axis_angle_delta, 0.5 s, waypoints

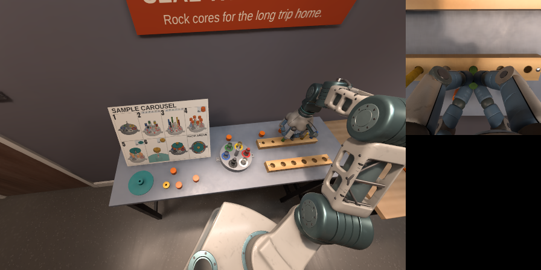R 601 55 85, 0 0 -100, 13 99 0, 9, tips 0 -14 158, 14 0 158, 0 15 158, -15 0 157. Base. Head 31 55. Camera 2 200 714, 49 29 -82, 51 -86 0

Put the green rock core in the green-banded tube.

position: -0.8 1.0 4.9; rotation: 0.02 -0.06 1.00 1.5; gripper: 0.0; thumb: 0.0 1.0 -0.5; index: -1.6 0.0 -0.9; middle: 0.0 -1.7 -0.9; ring: 1.5 0.0 -0.8
